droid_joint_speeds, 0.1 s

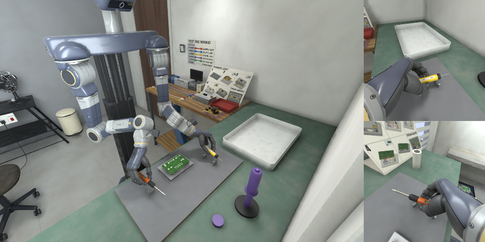R joints -32 4 5 102 -43 -93 110, 457 -172 77, 44 9 -89, 15 -99 -2, 12, tips 16 33 124, 21 60 125, 5 59 125, -13 55 121, -28 66 109. L joints -21 11 -5 90 -45 -83 121, 526 158 72, 58 -9 -81, -13 -99 2, 11, tips 16 -34 125, 24 -61 125, 6 -59 125, -10 -43 56, -22 -42 51. Torso joints 653. Base. Camera 897 -364 631, -63 58 -52, 68 73 -2

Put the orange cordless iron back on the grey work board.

[0.01, 0.11, 0.05, -0.19, 0.15, -0.14, 0.35, 1.00, 0.000, 0.000, 0.000, 0.000, 0.000, 0.000, 0.000, 0.000, 0.000, 0.000, 0.000, 0.000, 0.000, 0.000, 0.000, -0.08, 0.12, 0.02, -0.25, 0.06, -0.09, 0.54, 1.00, 0.000, 0.000, 0.000, 0.000, 0.000, 0.000, 0.000, 0.000, 0.000, 0.000, 0.000, 0.000, 0.000, 0.000, 0.000, 0.000, 0.000, 0.000, 0.00]
